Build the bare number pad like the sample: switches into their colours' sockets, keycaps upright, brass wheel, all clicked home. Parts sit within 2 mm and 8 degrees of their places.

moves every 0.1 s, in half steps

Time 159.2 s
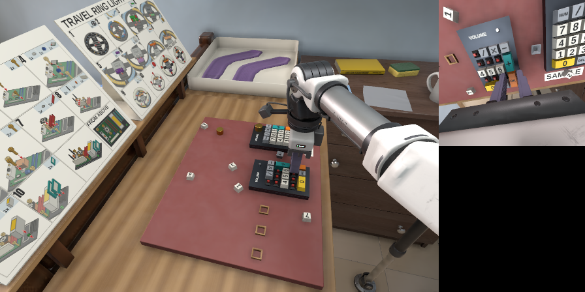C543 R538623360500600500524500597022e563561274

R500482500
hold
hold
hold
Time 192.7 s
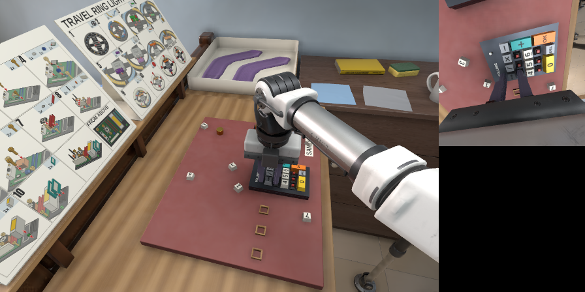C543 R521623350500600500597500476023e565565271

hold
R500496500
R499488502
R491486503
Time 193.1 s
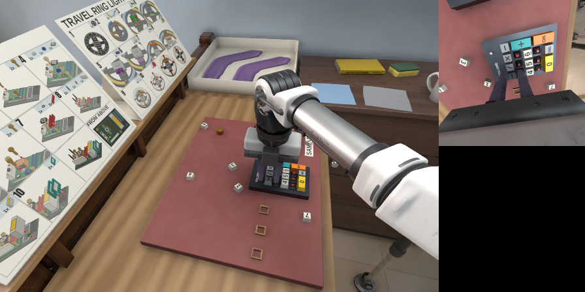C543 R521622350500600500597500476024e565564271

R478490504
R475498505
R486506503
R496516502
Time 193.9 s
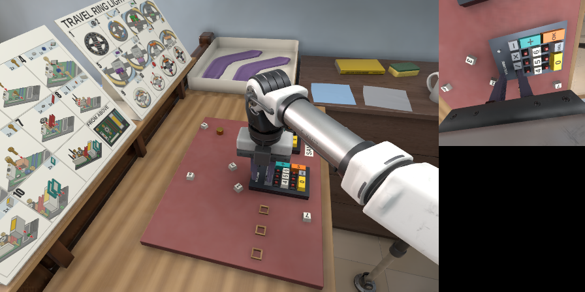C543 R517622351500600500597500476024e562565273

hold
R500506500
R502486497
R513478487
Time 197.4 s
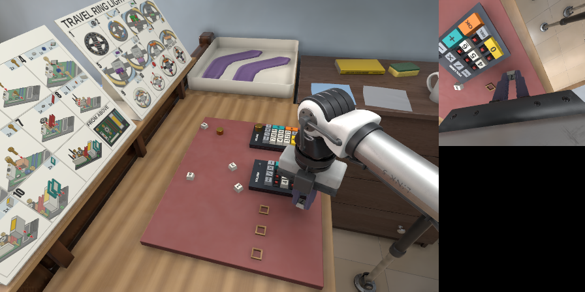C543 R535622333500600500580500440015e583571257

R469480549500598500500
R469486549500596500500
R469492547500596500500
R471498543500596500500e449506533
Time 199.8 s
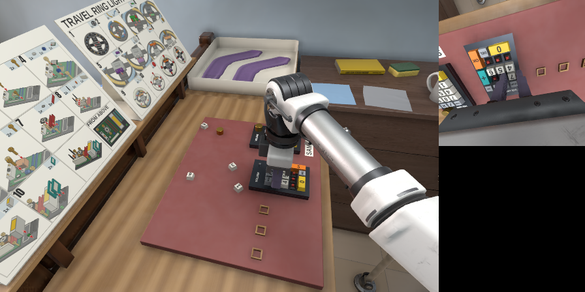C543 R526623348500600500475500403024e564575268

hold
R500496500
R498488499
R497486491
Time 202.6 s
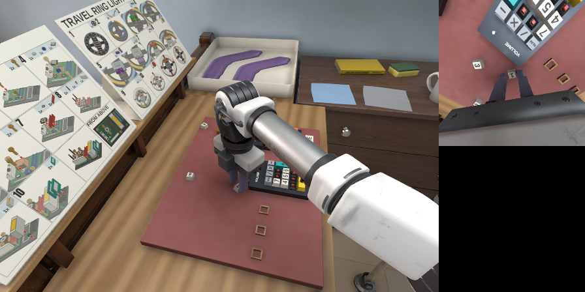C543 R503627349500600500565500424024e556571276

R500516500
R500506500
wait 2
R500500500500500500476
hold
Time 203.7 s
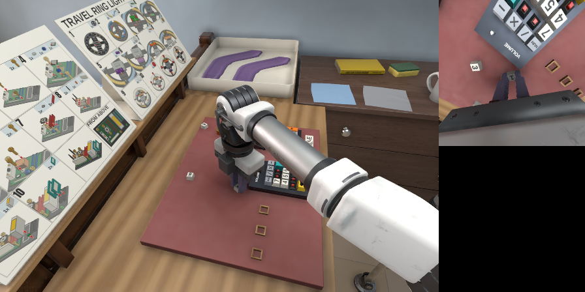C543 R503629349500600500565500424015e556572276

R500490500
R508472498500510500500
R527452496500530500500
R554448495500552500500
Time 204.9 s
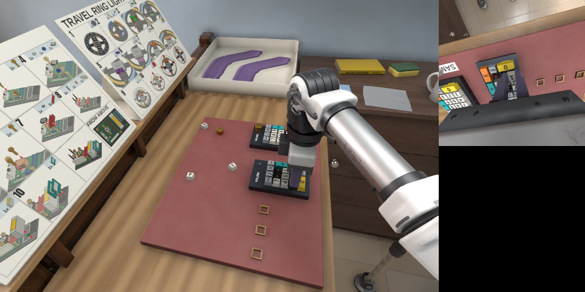C543 R535620346500600500475500403015e570576264

hold
hold
R500502500
R500506500
R500510500
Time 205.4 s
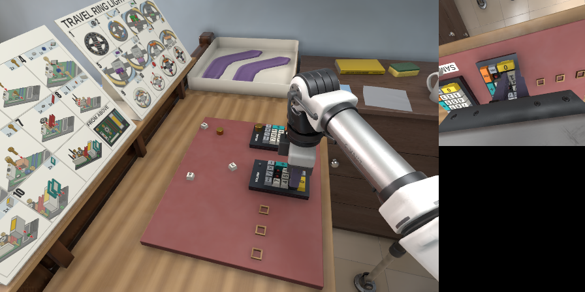C543 R535620346500600500475500403015e570576264

R500510500
R500508500
hold
hold
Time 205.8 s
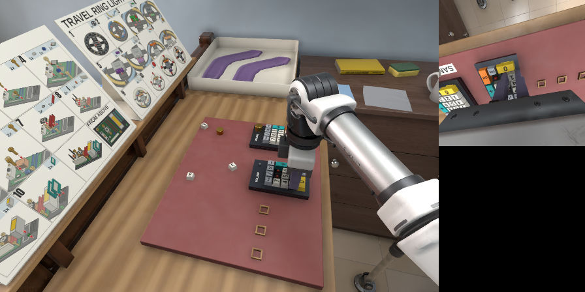C543 R535622346500600500475500403015e570577264

hold
R500500500500500500510
R500500500500500500509
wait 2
R499496497
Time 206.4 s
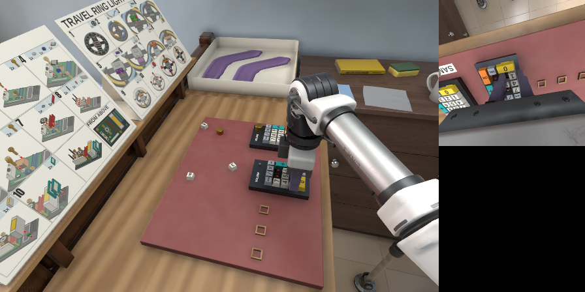C543 R535622346500600500475500403025e570577264

R499492497
R497492491
R492494480
R491500477
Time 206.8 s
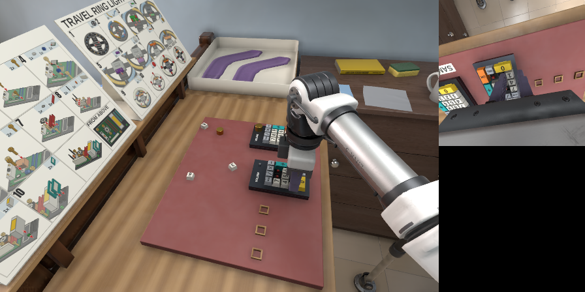C543 R534621344500600500475500403024e571577263

R494506487
R499516497
R500528500
R500530500
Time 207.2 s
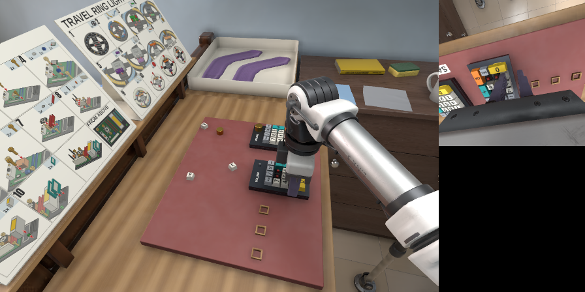C543 R534622342499600501475500403024e572578262

R500530500
hold
R500528500497500498500
hold
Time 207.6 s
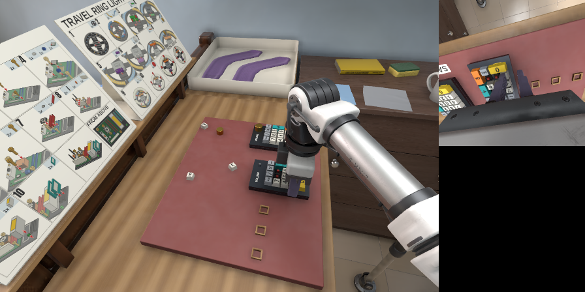C543 R534622342499600502475502403024e573579262

R500516500496500499497
R500494500
R506482509496492499500
R512478525497480501500
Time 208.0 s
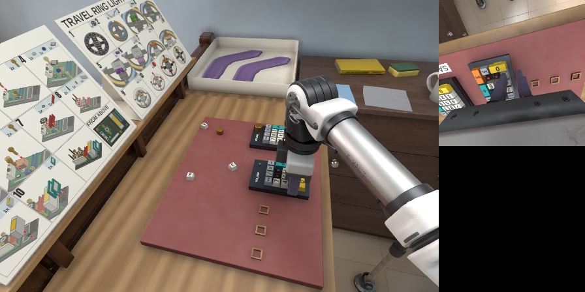C543 R533622342500600501476501403021e572577262

R525484555500464500500e471456529
R539494589500448500500
R553500612500436500500
R558504623500432500500
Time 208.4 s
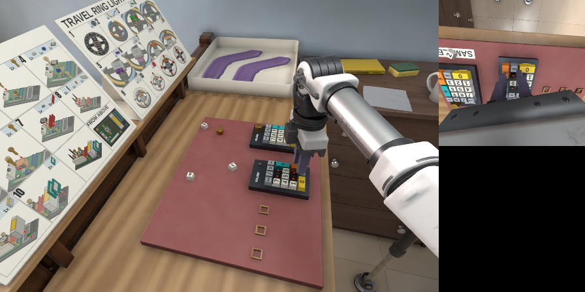C543 R541619359500600500510500401021e563566272

R558508625500432500500e418458601
R557512624502434501500e416480612
R548518604502440501500e425506601
R535520574502452501500e447514575
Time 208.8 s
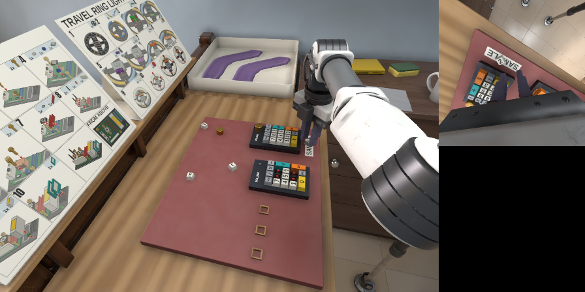C543 R552621383500600499553500415021e547561294

R520518542503468499500
hold
R502502504
R500500500500500500500
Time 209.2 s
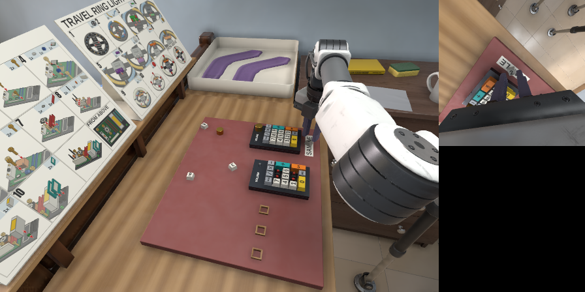C543 R555624388500600500565500424021e543562299

hold
hold
R500510500
R502520501
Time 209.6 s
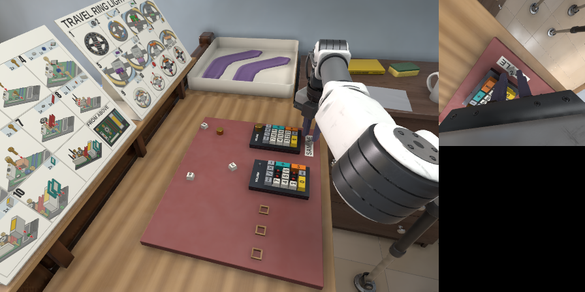C543 R555624388500600500565500424021e543562300

R502526501
R502524501
R500516500
hold
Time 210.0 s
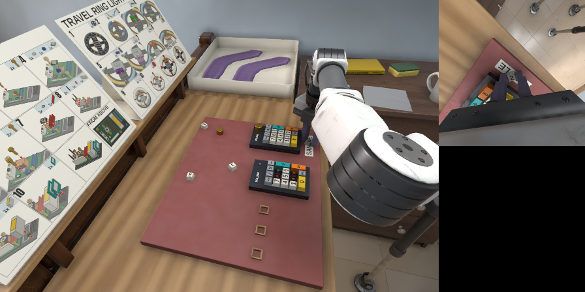C543 R555629389500600500565500424021e542564300

hold
R500500500
R500500500500500500479
hold
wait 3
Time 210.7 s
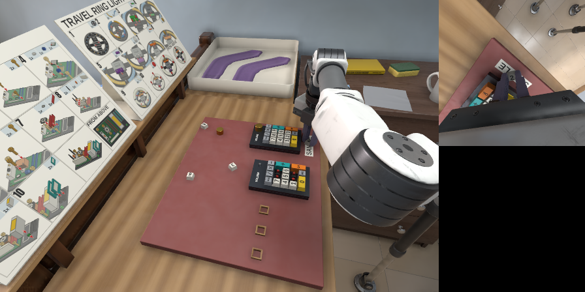C543 R555629389500600500565500424016e542564300

hold
hold
R500494500
R498484499500496500500
R494474494500484500500
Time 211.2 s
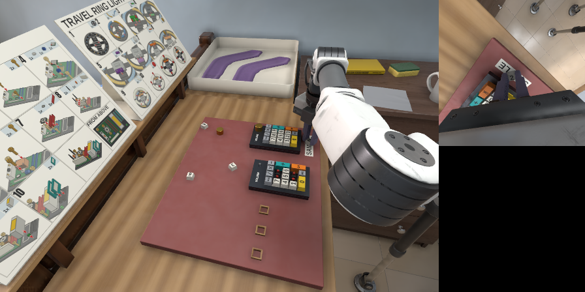C543 R555627389500600500565500424015e542563300

R491470484500466500500
R485472468500438500500e522494464
R478474454500412500500e529504450
R469480438500396500500e545494436
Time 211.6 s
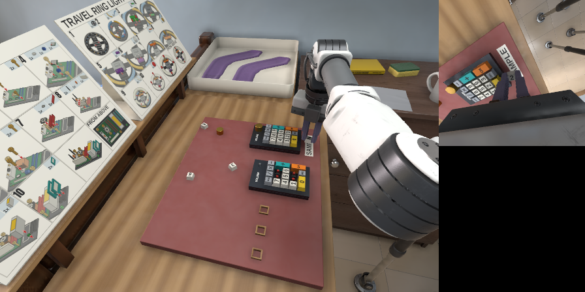C543 R552621383500600500590500456015e547561293

R463482430500392500500e556486434
R462486424499392502500e553504432
R462490424499392502500e555504436
R462496424500390500500e562492443
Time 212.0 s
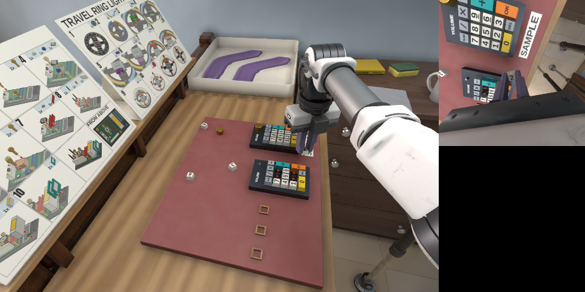C543 R546619370500600500598500522015e558561279

R462498427500390500500e555506446
R467502435499394502500e545510458
R470506444497400501500
R479510459497422501500
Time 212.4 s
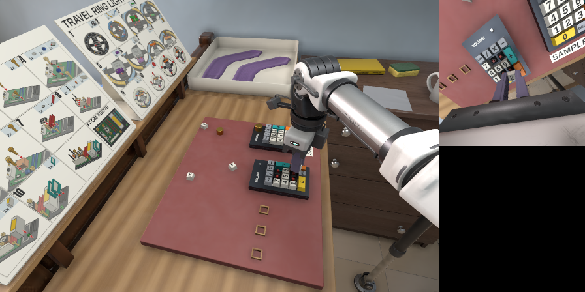C543 R537619354500600500548500588015e568561269

R488512475500448500500
R494508487500474500500
R498504496
hold
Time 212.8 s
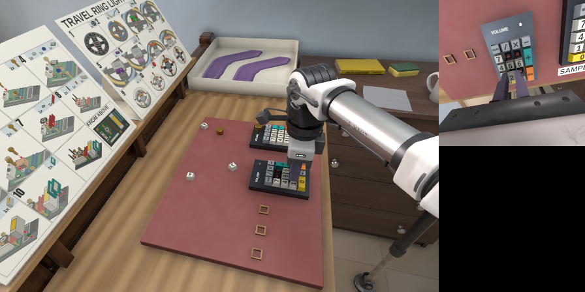C543 R536620350500600500525500597015e572559268

hold
hold
R499504502
R499508502
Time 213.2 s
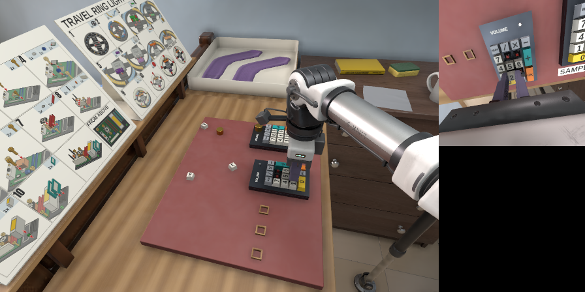C543 R536621351500600500525500597015e571559268

R499512502
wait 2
R500500500
hold
R500500500500500500512
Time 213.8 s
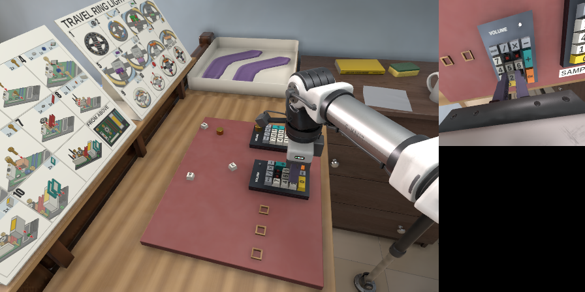C543 R536622351500600500525500597015e571560268

hold
hold
hold
hold
R501496498
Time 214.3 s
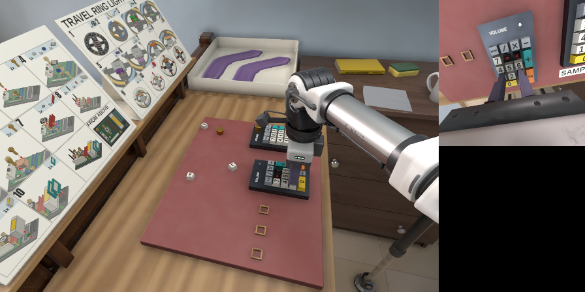C543 R536622351500600500525500597027e571560268

R499492494
R495492482
R492496473
R494504479
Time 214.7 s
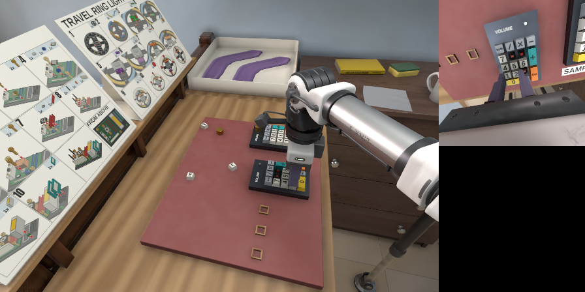C543 R535621348500600500525500597027e573560267

R498510492
R501522498
R500530500
R500532500
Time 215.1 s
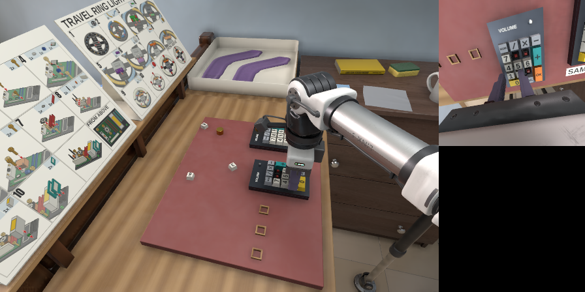C543 R535622346500600501525499597027e574561266

hold
hold
R500506500497500501497
R496486502497498501500
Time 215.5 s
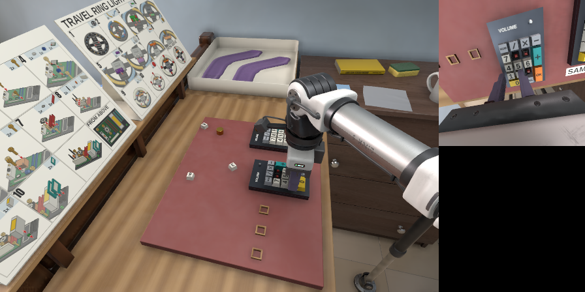C543 R535622346500600502525498597027e574561265

R479478513497484501500e480492516
R457480524497466501500e452508528
R425492544500446500500e431506550
R398502559500434500500e419492571
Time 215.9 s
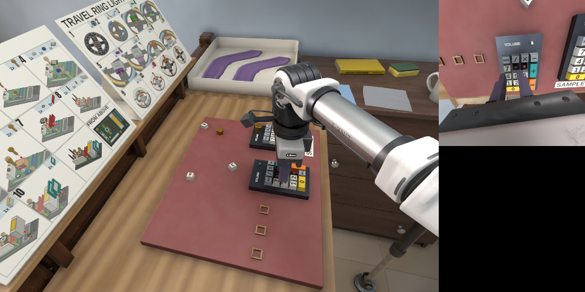C543 R526619351500600500503500600024e566561271

R382508568499428502500e416484586
R385514568499428502500
R407520553501438503500
R435522536501452503500
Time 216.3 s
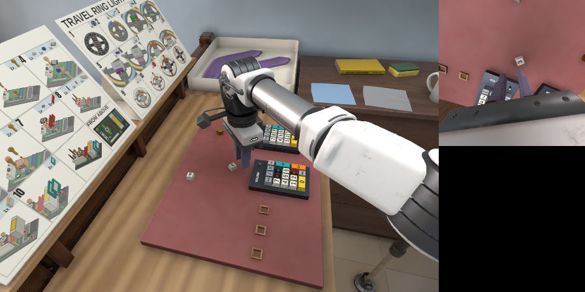C543 R504622364501600500456500590024e551560288

R466516518501472503500
hold
hold
hold
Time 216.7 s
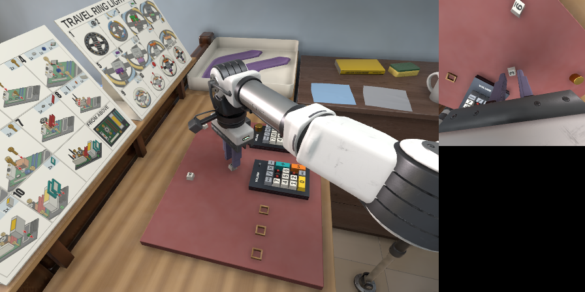C543 R500624367500600500445500584024e548560291

R497510501500500500500
R497520501
R497526501
R500524500
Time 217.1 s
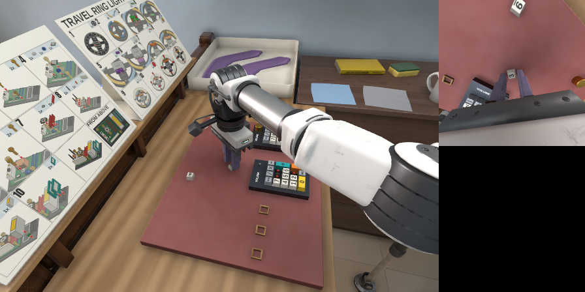C543 R500627367500600500445500584024e548561291

R500516500
hold
hold
hold
R500500500500498500476
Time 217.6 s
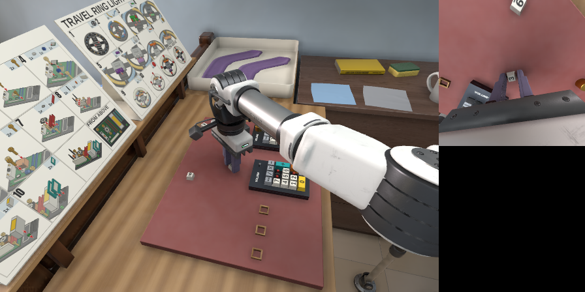C543 R500629367500600500445500584024e547562291

hold
R500500500500500500500
hold
hold
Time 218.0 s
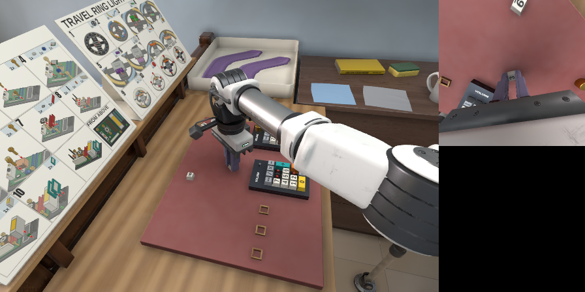C543 R500629367500600500445500584015e548562291

hold
R503498499500506500500
R507486497500520500500
R516474494500542500500
R530470491500568500500
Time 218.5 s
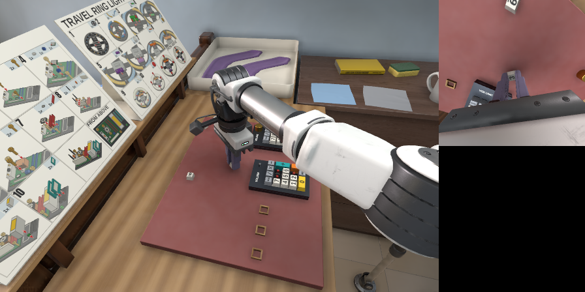C543 R501626366500600500458500591015e549561290

R544472488500588500500
R553476485501600498500
R561480481499604497500
R565484481499606497500e522522464
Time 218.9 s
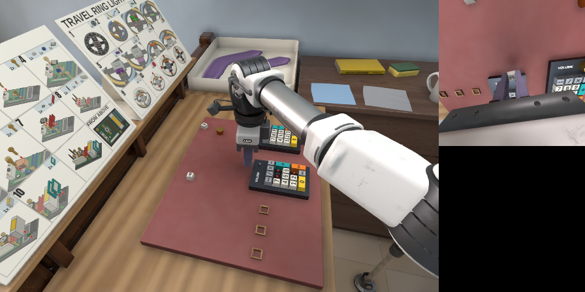C543 R512621363500600500524500597015e553563283

R565488481498606499500e521526466
R565490481499606497500e522528464
R565494481499606497500e521532466
R564496480501606498500
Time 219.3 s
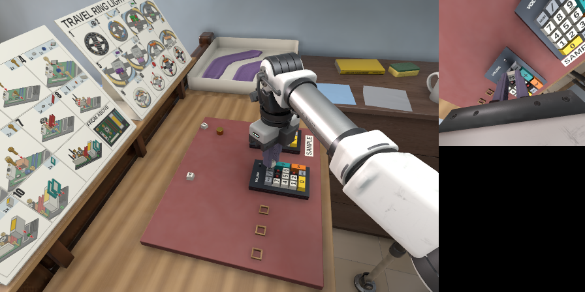C543 R525619359500600500584500555015e558568276

R558500481501604498500
R549502484499600497500
R537508491498582499500e508520488
R523510494498558499500e511496491
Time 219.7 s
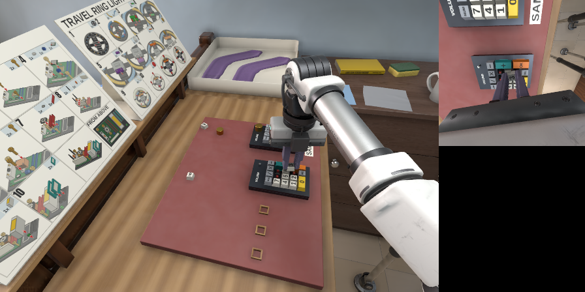C543 R535619356500600500599500489015e561575271

R512510496500532500500e514480493
R507504497501514498500
hold
R500500500
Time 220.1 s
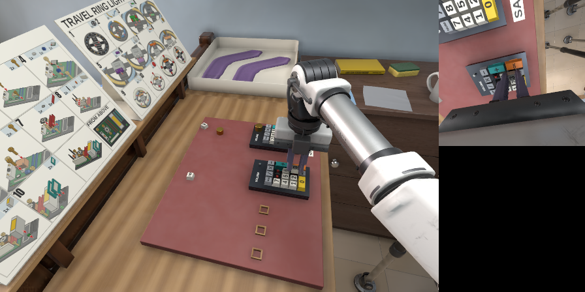C543 R537620355500600500597500474015e563573270

hold
R500502500
R498504499
R498506499500498500500
